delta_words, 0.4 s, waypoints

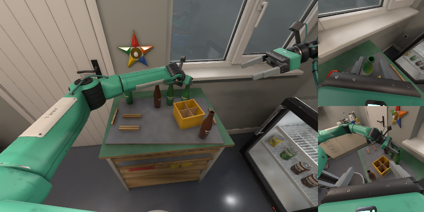R 358 230 454, -86 49 12, 19 10 98, 110. L 175 414 670, 52 60 60, 76 -1 -65, 46. Camera 628, 0 68 73, 100 0 0

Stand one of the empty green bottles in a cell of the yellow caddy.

R right 1 L right 18 down 34 away 20 tipaway 0
